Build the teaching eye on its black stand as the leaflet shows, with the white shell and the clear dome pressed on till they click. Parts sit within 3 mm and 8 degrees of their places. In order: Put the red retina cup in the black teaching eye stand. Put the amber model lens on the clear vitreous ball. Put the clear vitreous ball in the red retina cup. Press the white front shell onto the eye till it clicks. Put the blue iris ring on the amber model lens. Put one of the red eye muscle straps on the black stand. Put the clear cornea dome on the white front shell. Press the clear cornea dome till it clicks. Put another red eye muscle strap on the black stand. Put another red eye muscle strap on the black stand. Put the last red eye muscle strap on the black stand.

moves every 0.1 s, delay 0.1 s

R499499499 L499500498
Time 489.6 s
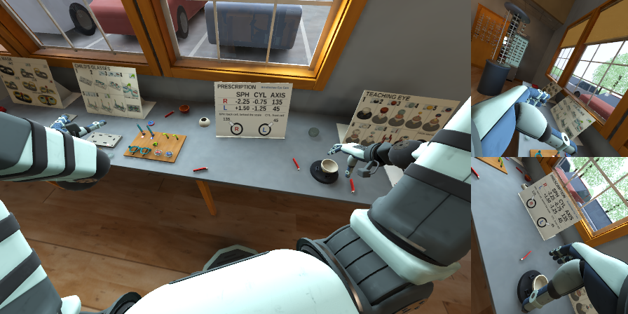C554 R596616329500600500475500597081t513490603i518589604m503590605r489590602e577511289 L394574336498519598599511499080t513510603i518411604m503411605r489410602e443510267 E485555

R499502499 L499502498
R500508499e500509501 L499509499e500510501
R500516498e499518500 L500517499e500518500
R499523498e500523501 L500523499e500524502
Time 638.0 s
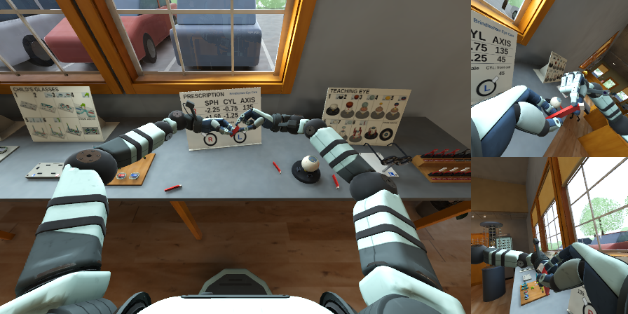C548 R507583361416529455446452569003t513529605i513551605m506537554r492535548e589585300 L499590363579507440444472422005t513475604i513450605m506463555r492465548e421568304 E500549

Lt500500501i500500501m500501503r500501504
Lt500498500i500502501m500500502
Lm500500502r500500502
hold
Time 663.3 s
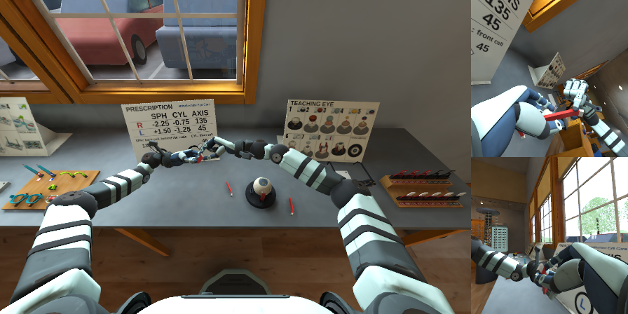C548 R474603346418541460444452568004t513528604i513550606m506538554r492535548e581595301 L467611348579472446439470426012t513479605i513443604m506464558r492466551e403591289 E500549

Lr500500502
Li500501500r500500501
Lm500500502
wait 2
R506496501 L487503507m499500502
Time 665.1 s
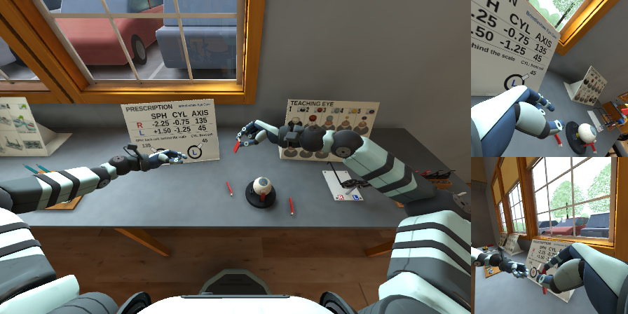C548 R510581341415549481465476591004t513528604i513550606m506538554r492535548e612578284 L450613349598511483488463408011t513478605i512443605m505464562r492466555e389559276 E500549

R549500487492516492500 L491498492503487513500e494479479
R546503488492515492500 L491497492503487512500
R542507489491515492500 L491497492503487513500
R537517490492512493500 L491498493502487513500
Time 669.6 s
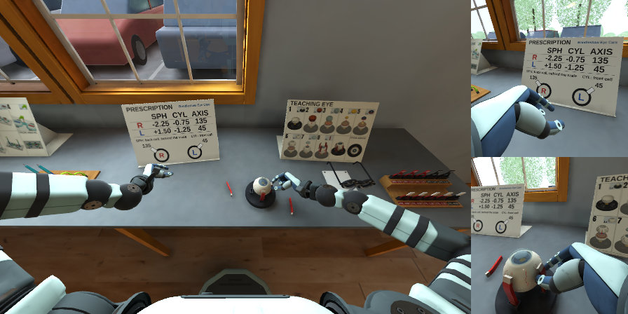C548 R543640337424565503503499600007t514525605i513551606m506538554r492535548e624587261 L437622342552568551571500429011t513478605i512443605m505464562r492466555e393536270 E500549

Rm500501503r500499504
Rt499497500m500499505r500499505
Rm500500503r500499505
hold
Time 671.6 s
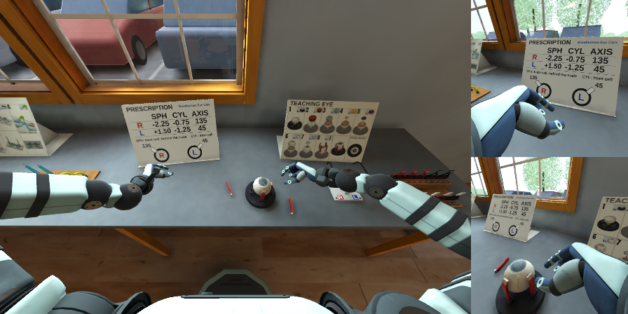C548 R552625336428569490482495598012t513522605i513557606m506536562r492534555e626579257 L437622342552568551571499429011t513478605i512443605m505464562r492466555e393536270 E500549

R504498499504481496500e494504516
R504499499504481496500
R504500499503482496500
R503500500504482496500
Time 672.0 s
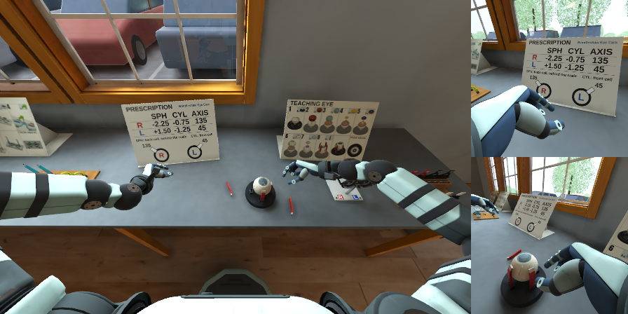C548 R554625336437574474455492589012t513522605i513557606m506536562r492534555e624580263 L437621342552568552571500429011t513478605i512443605m505464562r492466555e393536270 E500549

R503501499504481496500
R504503498503481496500
R505506499503481496500
R504511499504482496500
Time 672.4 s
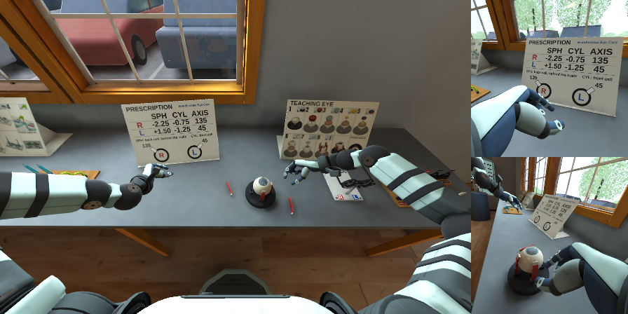C548 R556627335450578463432492573012t513522605i513557606m506536562r492534555e620578272 L437621342552568552571500429011t513478605i512443605m505464562r492466555e393536270 E500549

R504515498504482496500
R504519498504481496500
R503519498504481496500
R503519498504481496500
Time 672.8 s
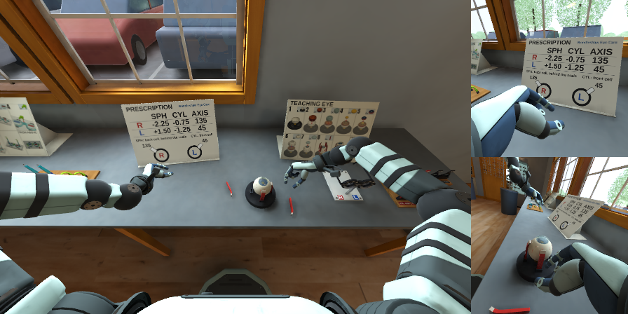C548 R559634335466583456414492551012t513522605i513557606m506536562r492534555e613576283 L437621342552568552571500429011t513478605i512443605m505464562r492466555e393536270 E500549

R503519498504481495500
R503518498504482495500e469496528
R503518498504482496500
R503520497504481496500
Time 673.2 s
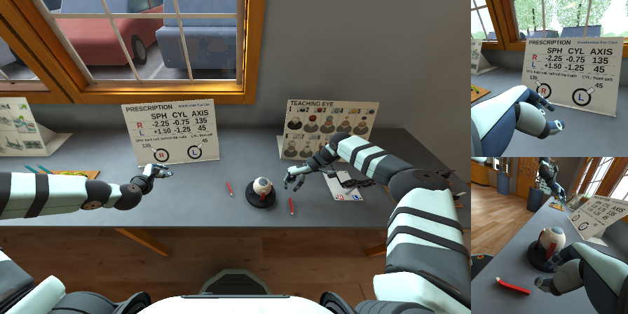C548 R561642334484587453403496525012t513522605i513557606m506536562r492534555e602573294 L437622342552568552571500429011t513478605i512443605m505464562r492466555e394536270 E500549

R503518497504482496500
R502511497502489497500
R501503498501496499500
hold
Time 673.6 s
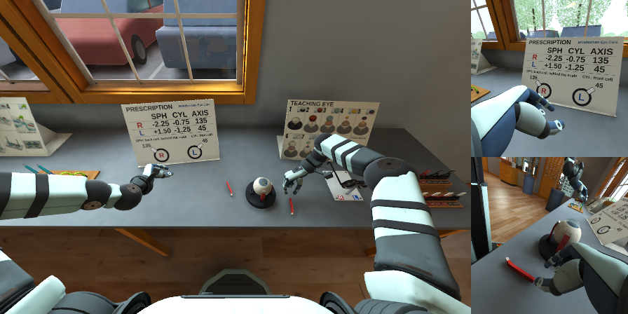C548 R563648334498589455400500505012t513522605i513557606m506536562r492534555e591572301 L437622342552568551571499429011t513478605i512443605m505464562r492466555e394536269 E500549

hold
hold
hold
R501505490
R503510482
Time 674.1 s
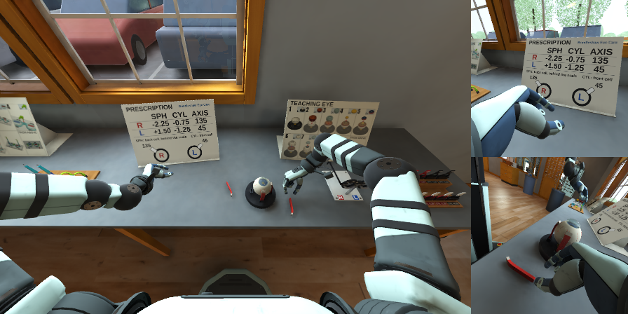C548 R563648334497589455400500505012t513522605i513557606m506536562r492534555e591572301 L437622342552568552571499429011t513478605i512443605m505464562r492466555e393536270 E500549

R504512481
R503512484500501499500
R501511491
R500511496500500500500
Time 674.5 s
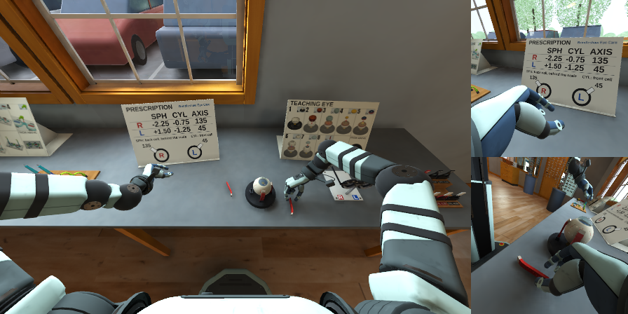C548 R564653327498589455400500505012t513522605i513557606m506536562r492534555e598575297 L437621342552568552571500429011t513478605i512443605m505464562r492466555e393536270 E500549

hold
hold
R500500498
R500500498t500503500i500495500
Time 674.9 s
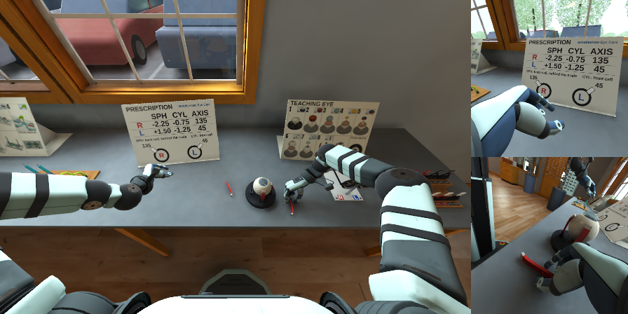C548 R564656326498589455400500505012t513522605i513557606m506536562r492534555e598576297 L437622342552568551571499429011t513478605i512443605m505464562r492466555e394536269 E500549

Rt500505500i500494500
Ri500493500
Rt500505500i501493500
Rt500505500i501493500
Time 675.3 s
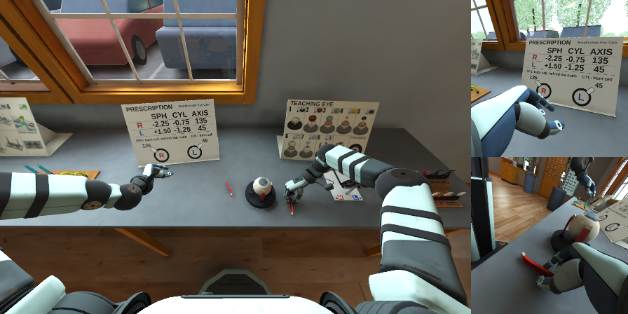C548 R564656327498589455400500505006t513525605i513552606m506536562r492534555e598576297 L437622342552568552571500429011t513478605i512443605m505464562r492466555e393536270 E500549

Rt499505500i501493500
Rt499505500i501494499
Rt499506500
Rt499504498i500495498
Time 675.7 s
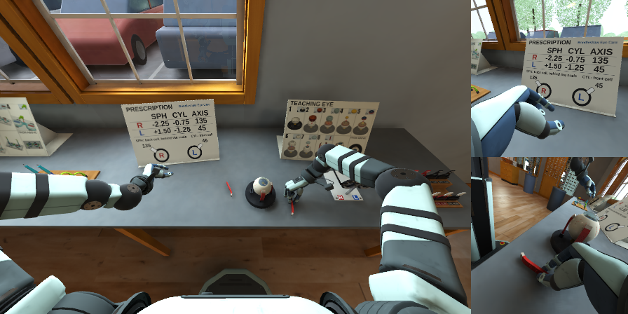C548 R564656327498589455400500505000t513529605i514545606m506536562r492534555e598576297 L437622342552568552571500429011t513478605i512443605m505464562r492466555e393536270 E500549

Rt500509497i501491497m500500498r500501498
Rt500509496m500500497r500500497
Rt500506498i501495499
Ri501497499m500500497r500500498
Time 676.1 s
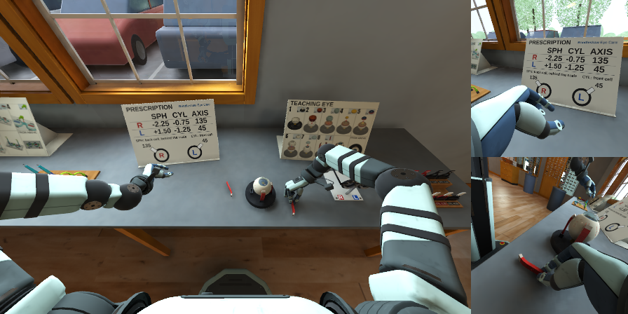C548 R564656327498589455400500505000t513529605i514542605m506536561r492534553e598576297 L437622342552568552571499429011t513478605i512443605m505464562r492466555e394536270 E500549

R500494499 L507496503500499496500t500503500i500497500
R500484500 L519489509499498489500t500504500i500496500
R496475503500503502500t501507498r500501499 L528484514498497484500i500497500
R491470509499509505500 L531482515497496482500
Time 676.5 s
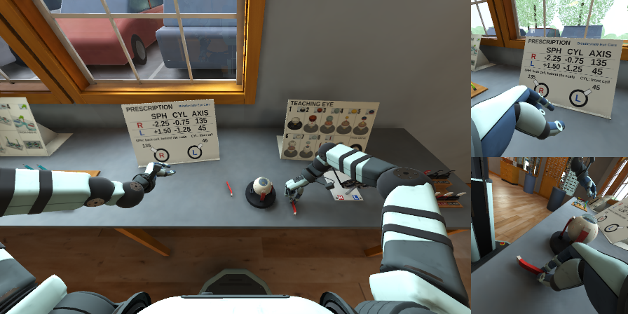C548 R564653327498589455400500505000t513529605i515543605m506536558r492534552e599575297 L440620344556565552572494431015t513480605i513441605m505464562r492466555e396535272 E500549

R486468513499514508500 L531482515497495482500
R483469515499517509500 L531482515497496482500
R482469516498517509500e511509490 L531482516497496481500
R481469517498517509500 L531482516497496481500
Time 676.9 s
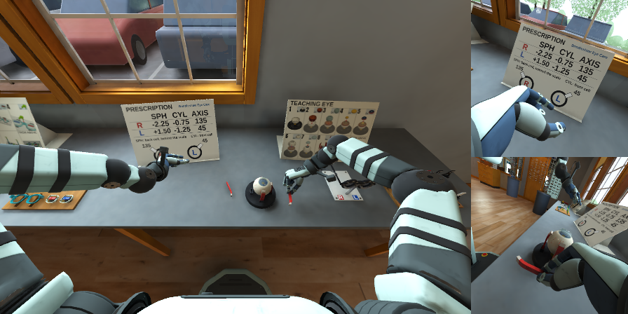C548 R558641332481588456403491523000t513529605i515543605m506536558r492535551e604573292 L454612351568551553571472436017t513482605i513440606m505464562r492466555e404530277 E500549

R481469517499517509500 L530483515497496482500
R481469517499518509500 L530483515498496482500
R482470516499518510500 L531483515498495482500
R482470516499517510500 L531485515497495482500
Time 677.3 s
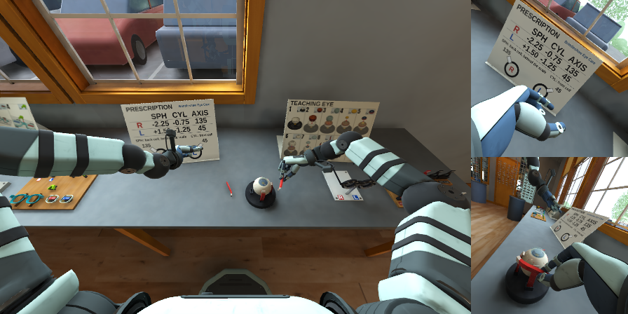C548 R549628340460583461414480547000t513529605i515543605m506536558r492535551e609577287 L467604358576533556565451442017t513482605i513440606m505464562r492466555e410528282 E500549

R481471517499517509500t502508498m500501499 L531490515497496483500
R479473517499517509500t502507498 L530496516498497484500
R478477517499518510500t502508498i500496499 L529501517499498488500
R479482517498518510500i500495498 L528502519499499494500
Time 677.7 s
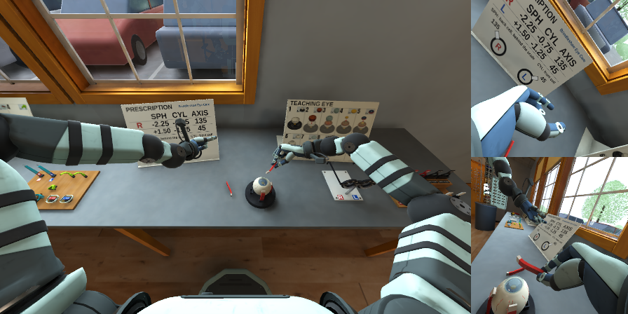C548 R540616348440576473432470567000t514530605i515543605m506537557r492535551e612581283 L480600365578516560554434448017t513482605i513440606m505464562r492466555e417530288 E500549

R480487516498517510500t501509497i500494498m500500499r500500499e497518498 L522502514
R481491515499517509500i501492497m500500498r500500498 L511500506
R481494514499518509500t501507498i501493498
R480495514499518509500t501507498i501491497
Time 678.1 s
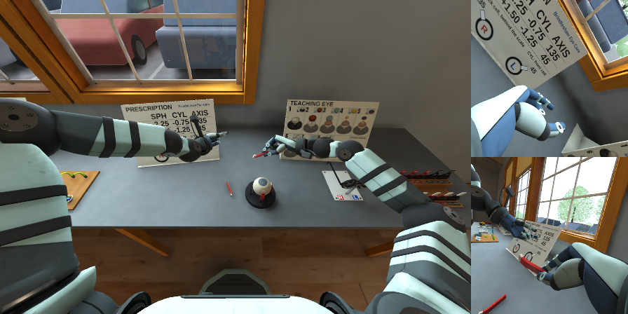C548 R531610356425566489456464582000t514531604i514544606m506537556r492535550e612588281 L490601371579513560551430449017t513482605i513440606m505464562r492466555e424533294 E500549

R479498515499517509500i501493498
R479500516499517509500t501506498
R480501516499518509500i501495498m500500501r500500501
R479501516499518510500t501505498
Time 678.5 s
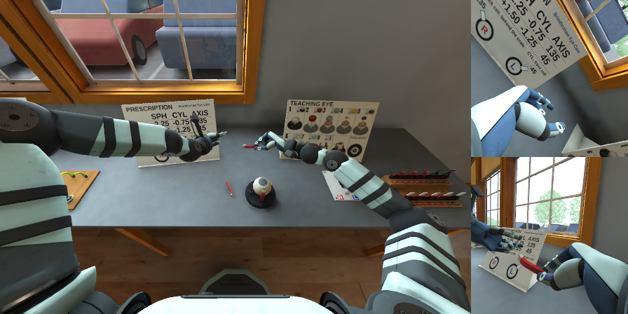C548 R523608364417555508483462591000t514530605i514544606m506537555r492535549e609595282 L490600371579513560551431449017t513482605i513440606m505464562r492466555e425533294 E500549

R478500515499518510500t501506498m500500502e478525508
R478500515499518509500i501497499r500500501e475525509
R479500515499517509500e472523510
R479500516499517509500t501509498i500497499e468522511
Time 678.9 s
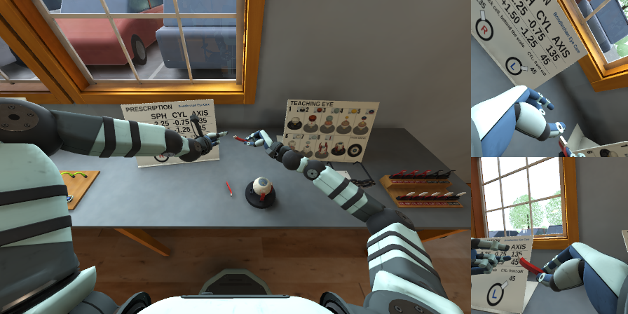C548 R514608372415544529513463592000t514529605i514542605m506537557r492535550e601604285 L489600371579513560551431449017t513482605i513440606m505464562r492466555e424533294 E500549

R484500513499514507500i500496499m500500499r500500499
R491501505
R498499500t501507498i501496499
R501499498501501500500i501496499
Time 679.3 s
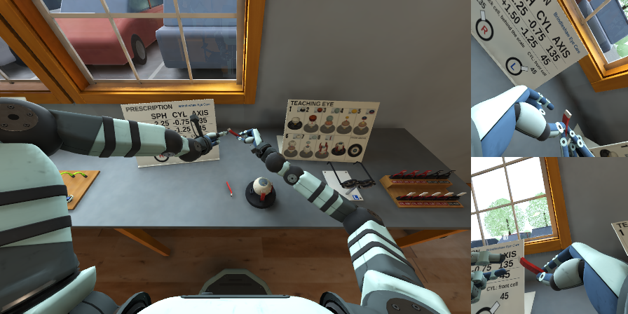C548 R507608377418536544532467589000t514530605i514543606m506537556r492535550e592611287 L490600371579513560551430449017t513482605i513440606m505464562r492466555e425533294 E500549

Rm500500501r500500501
R499500499
hold
hold
